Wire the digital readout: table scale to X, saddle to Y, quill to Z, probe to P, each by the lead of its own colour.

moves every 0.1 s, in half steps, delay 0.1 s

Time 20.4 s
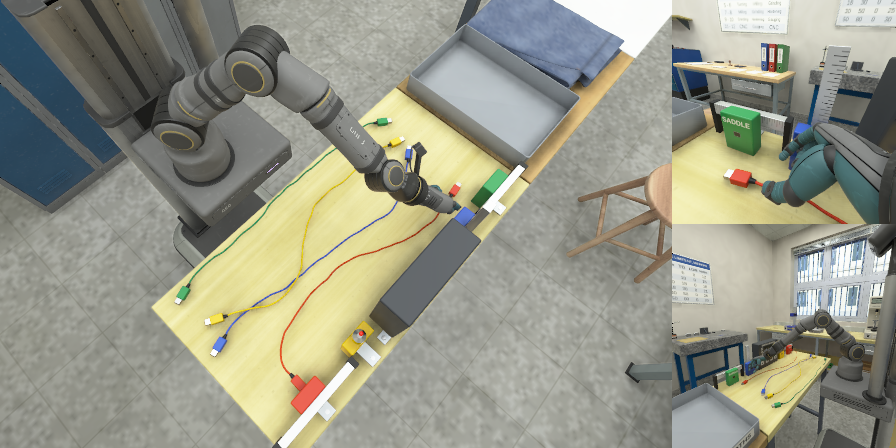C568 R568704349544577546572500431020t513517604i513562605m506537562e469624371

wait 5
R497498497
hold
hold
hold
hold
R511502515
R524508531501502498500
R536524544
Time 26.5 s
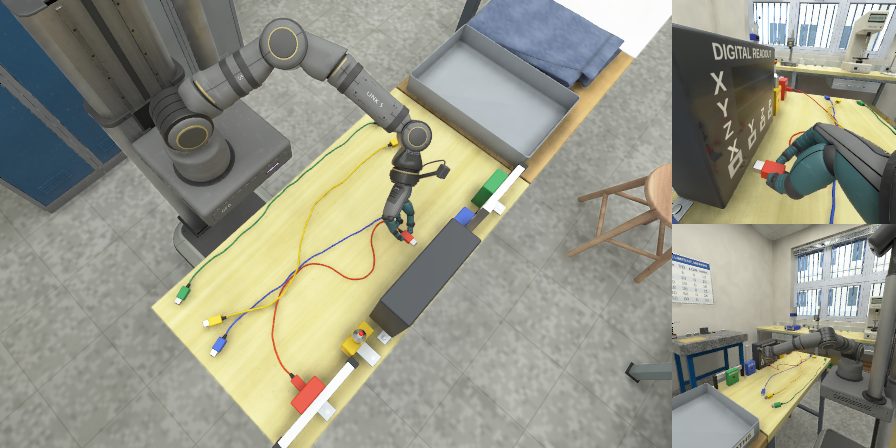C568 R542705327540576449421500439006t513527604i513552605m506538553e477644401

R523502472499488507500
R522502477
R515500482
R513500485
R512498486
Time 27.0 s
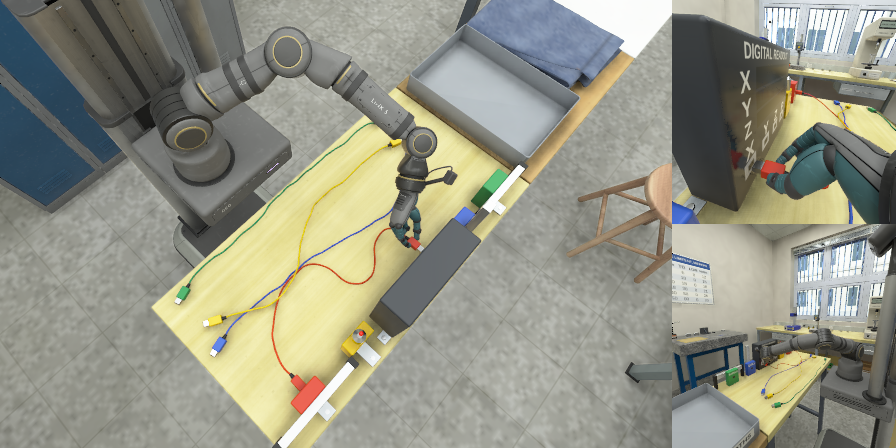C568 R546705323540578451424497435006t513527604i513552605m506538553e480646397

R512500486
hold
R506500492
Rt503512497
hold
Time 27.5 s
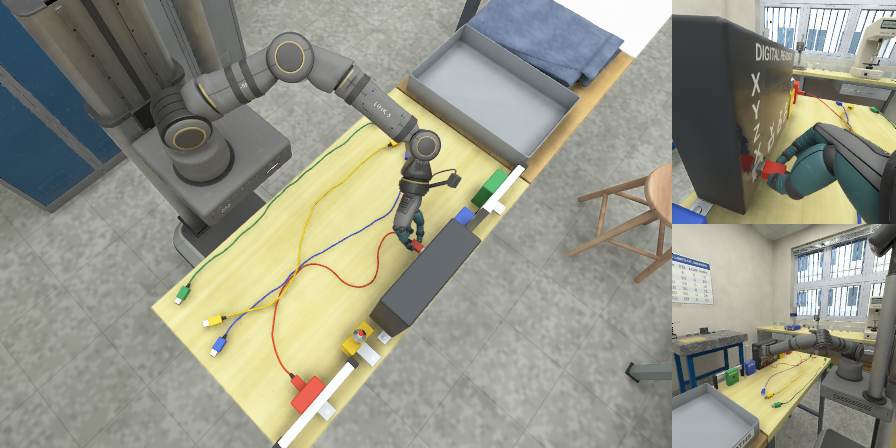C568 R548705321540578451424497435006t512527604i513552605m506538553e481647396

hold
hold
R504500495500502500500t503521492i504478490m500500501
R508500494t505532484i507468482
R512500495500504500500t505533482i507467480
R516500493t506533483i507466480
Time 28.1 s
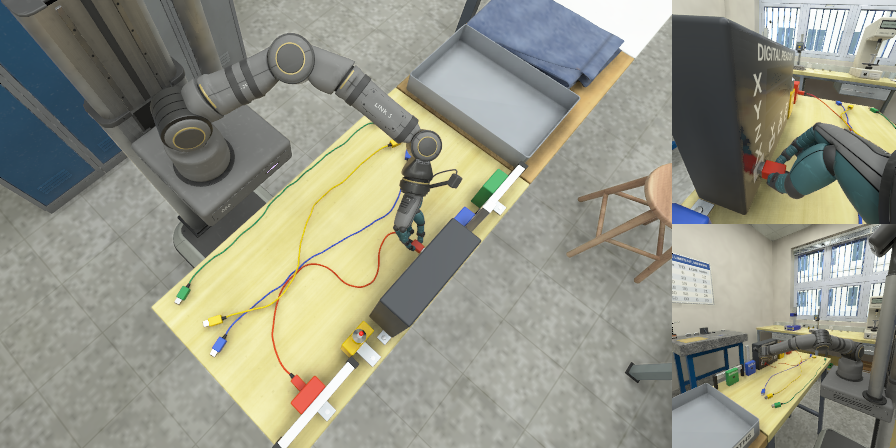C568 R548705321539578451424497435004t512528604i513552605m506538554e481648395

R518500491500504500500m500500499
R519502490
R522502490
R522502490500500497500
R520502488500500497500t506532483
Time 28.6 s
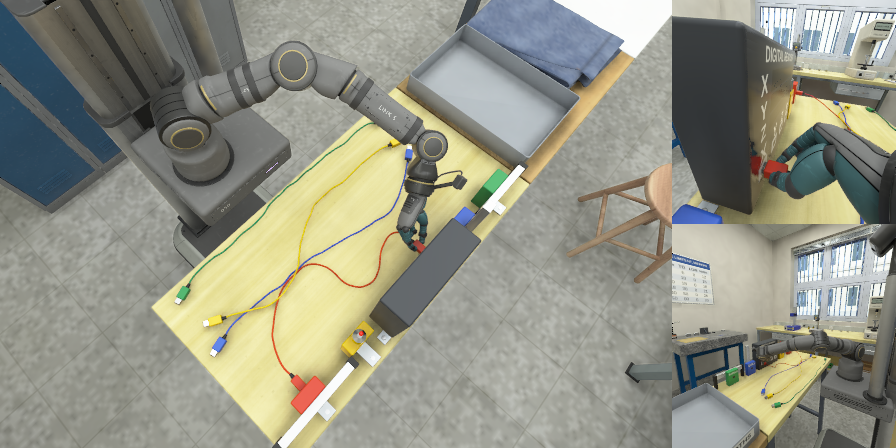C568 R550705321537578450422497438003t511529603i513553605m506538553e483650393

hold
R516502490
R514502493
R509502495
R501502498500494500500
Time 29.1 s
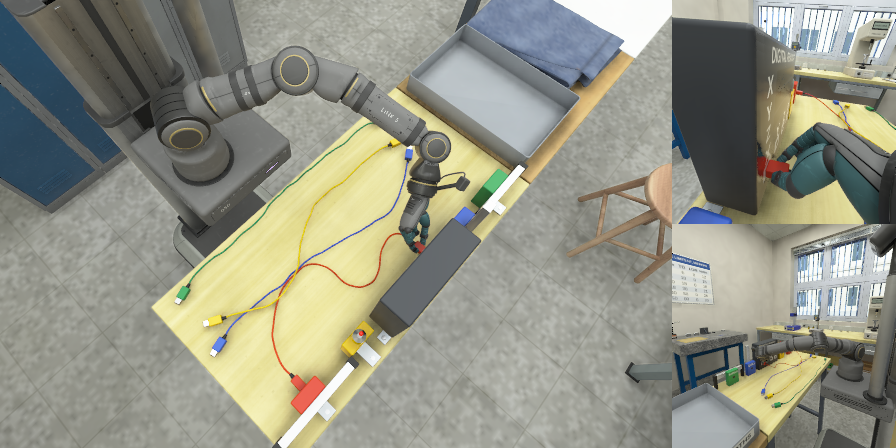C568 R551705320537578449421497438002t509531603i512555606m506538553e483651391

R494502498500492500500
R488502498500490500500
R488502498
hold
hold
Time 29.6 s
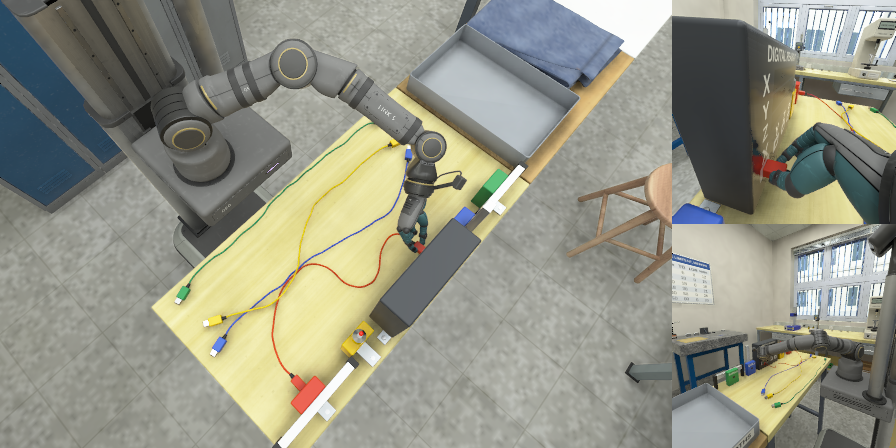C568 R550705321539578451424497435003t512530604i513553606m506538553e482649394

R495500496t504532482i507466480
hold
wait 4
R496500499t501518493i503482493
Rt500501500i500499500
Rt500499500i500501500
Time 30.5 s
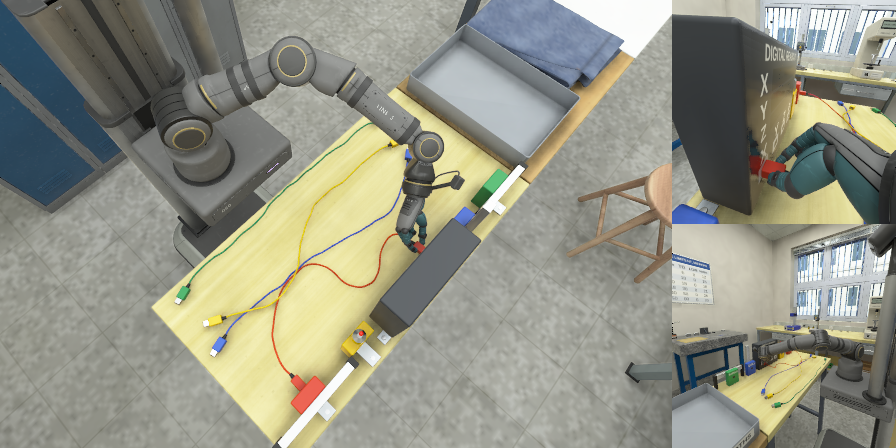C568 R549705321540578451424497435005t513527604i514552606m506538553e481648395

R494498500t499499500i499502500
R488490508t499499499i499502499
R479476516t500499500i500503500
R463460532t500492500i500508500m500499504
R450446544t500490500i500506500m500500505
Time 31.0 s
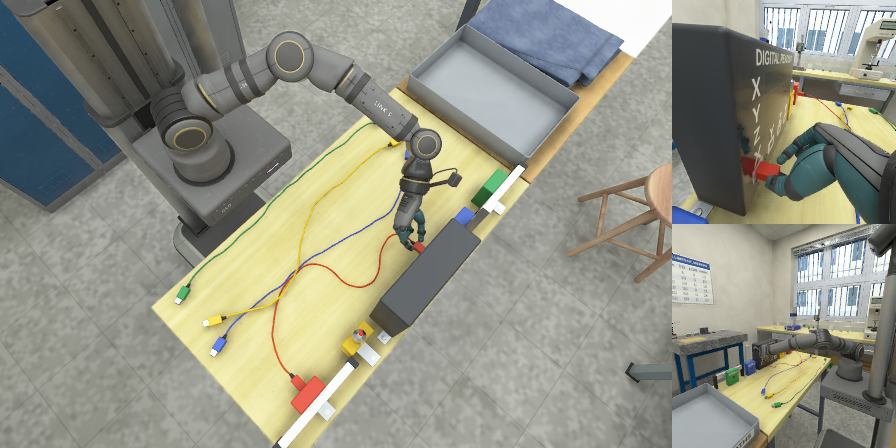C568 R546703323539578451424497435011t512523604i513557605m506538553e479645397

R438434555t500493500
R431428560t500498500m499500505
R431428560m499499504
R434434557m500499504
R444446547m500500502
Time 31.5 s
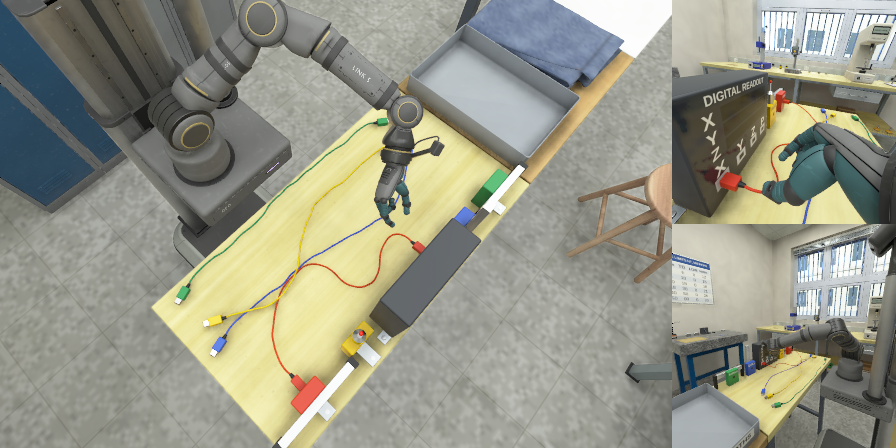C568 R534690334540578451424498435019t512517604i513561605m505537561e466632407

R459460536m500500502
R475476521
hold
hold
R498498499
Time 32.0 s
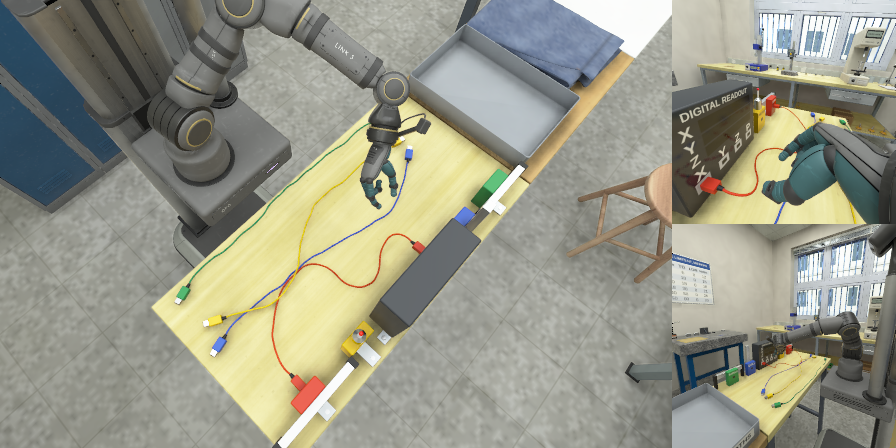C568 R529684339539578451424497435019t512517604i513561605m505536562e460627409

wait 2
R500500500
R503508505506494500500
R509520521514486502500
R519536540527474505500e490488497
R527552564540462505500e485484496
R536562591549448504500e480480496
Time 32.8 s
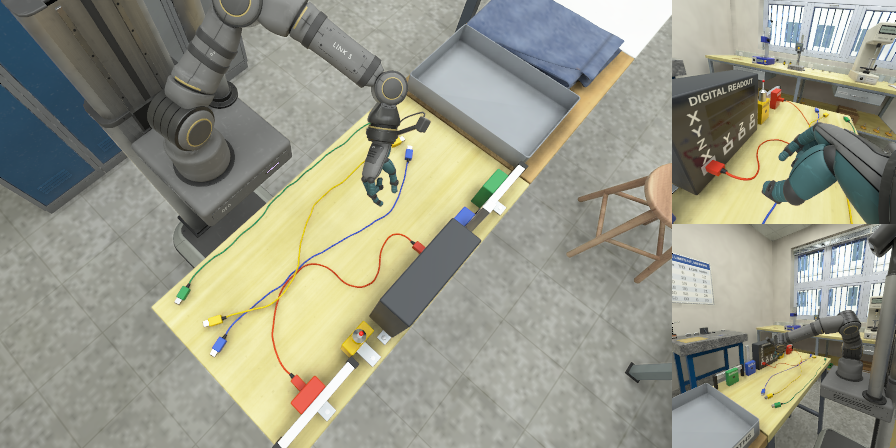C568 R531689345542583464432504427019t512517604i513561605m505536562e458626409

R543564617557436501500e474472491
R549558643560424493500e468468486
R551544666561414486500e463464482
R551524682557406475500e458460478
R548498689549406463500e455458473
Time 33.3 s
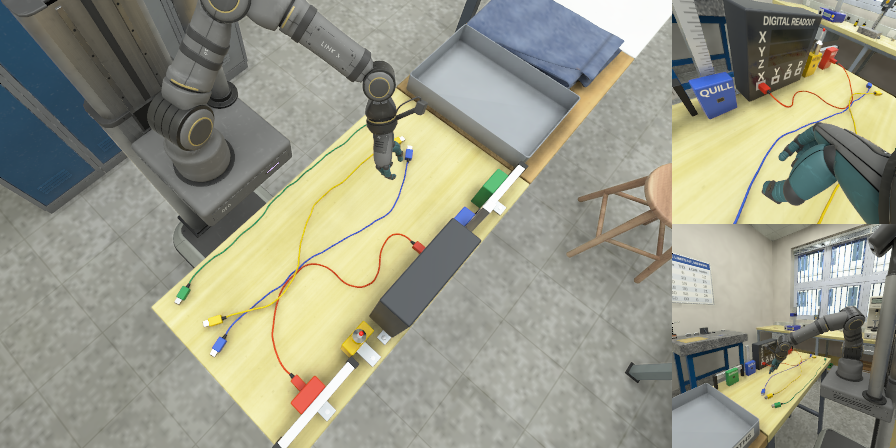C568 R540700370549586515468533411019t512517604i513561605m505536562e454621408

R540474685541410451500e453456469
R531452672528418442500e451458464
R520434650514432436500e451460462
R512422625500450432500e451464464
R503422596488472433500e454470471
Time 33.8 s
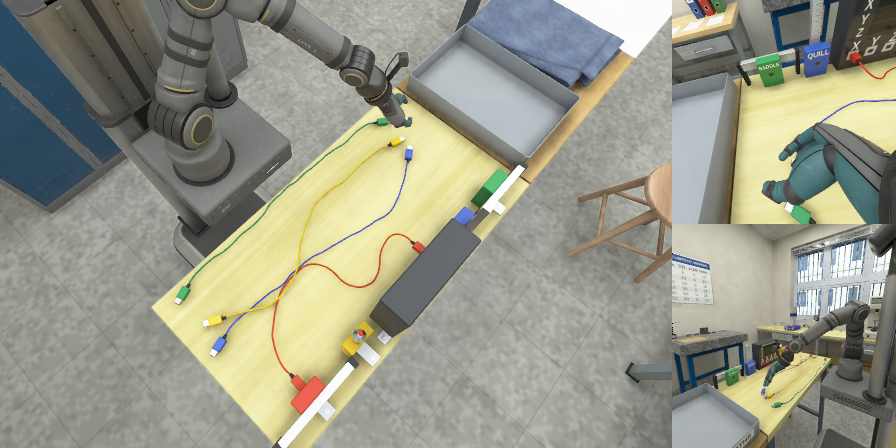C568 R547693406551560561533551421019t512517604i513561605m505536562e445614402

R492432566479494441500e458478478
R475450533471512457500e462482483
R455474507464526475500e465486486
R438496487458534494500e470490493
R425516474460538508500e473494501
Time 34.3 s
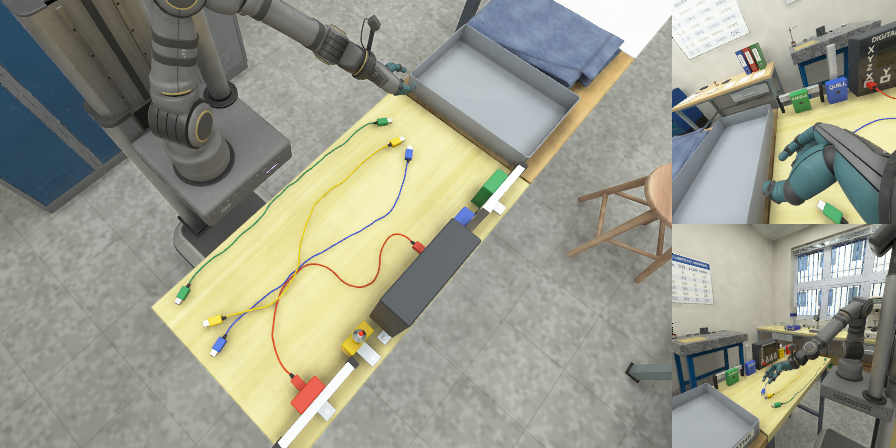C568 R543682416570551549545521413019t512517604i513561605m505536562e436609398

R416528469460538519500e476498506
R414536469465536526500e479500509
R415536470468530528500e484502510
R423532477474524528500e487502510
R436526480481518526500e489500507
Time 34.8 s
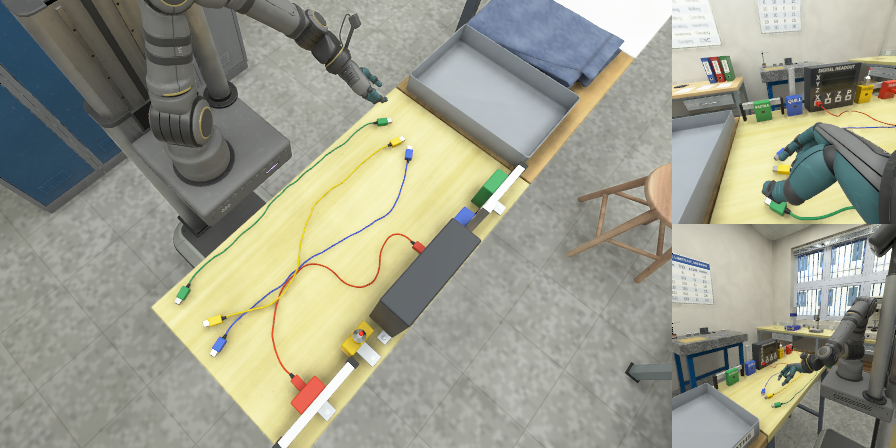C568 R527688410569570519523504403019t512517604i513561605m505536562e432608399

R452518486486514520500
hold
R487504494
hold
R500500497
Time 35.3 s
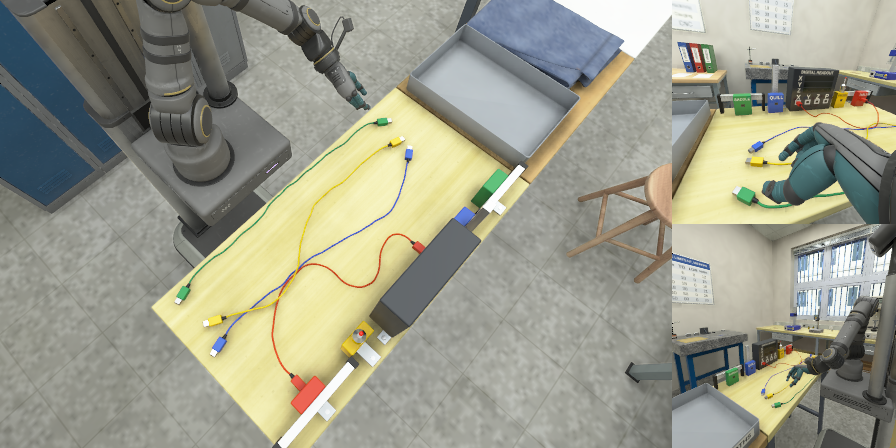C568 R521691409563577511517500401019t512517604i513561605m505536562e431608399

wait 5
Re510498488
Re517496480
hold
R498510496e517498486
R491536495
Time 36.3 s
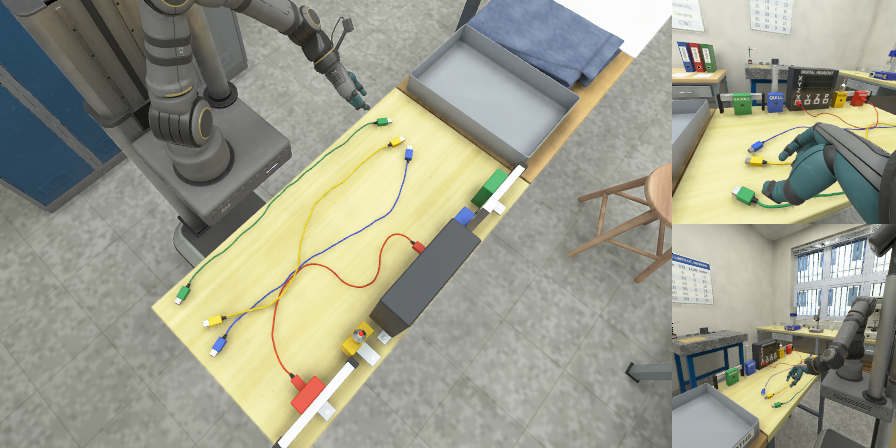C568 R521691409564577511517500401019t512517604i513561605m505536562e433608397

R491560495
R498572496502500501500
R506564500
R507542498
hold
